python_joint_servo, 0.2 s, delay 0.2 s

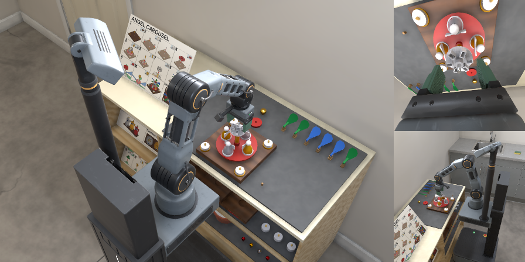R joints -4 11 119 0 50 4, 434 26 183, 0 0 -100, -1 100 0, 68. Torso joints 496. Base. Camera -457 -639 1421, 46 46 -76, 69 -72 -2
arm.servo_j([-0.071, 0.192, 2.078, -0.005, 0.875, 0.063])
arm.gripper.move(0.068)
torso.move(0.496)
base.move(0.000, 0.000, 0.000)

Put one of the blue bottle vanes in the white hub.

arm.servo_j([0.040, 0.184, 1.915, 0.001, 0.970, -0.052])
arm.gripper.move(0.022)
